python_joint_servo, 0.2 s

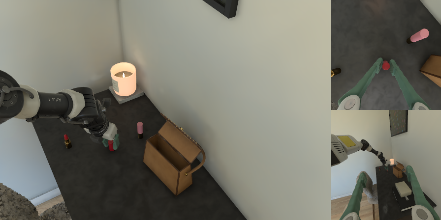R joints 59 28 -15 142 -61 -5 -102, 423 -4 444, 19 98 -7, 98 -19 4, 124. L joints -53 119 26 64 -26 11 -35, 560 781 37, 26 20 -95, 61 -79 0, 20. Torso joints 442. Camera 347 69 959, 37 59 -72, 86 -52 2
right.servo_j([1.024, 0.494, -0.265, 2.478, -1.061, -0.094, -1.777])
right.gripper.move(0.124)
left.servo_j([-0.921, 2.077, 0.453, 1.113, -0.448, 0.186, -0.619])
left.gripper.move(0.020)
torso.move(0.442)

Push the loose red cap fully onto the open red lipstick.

right.servo_j([1.024, 0.495, -0.265, 2.480, -1.061, -0.094, -1.775])
left.servo_j([-0.834, 2.043, 0.420, 1.155, -0.485, 0.183, -0.660])
left.gripper.move(0.000)
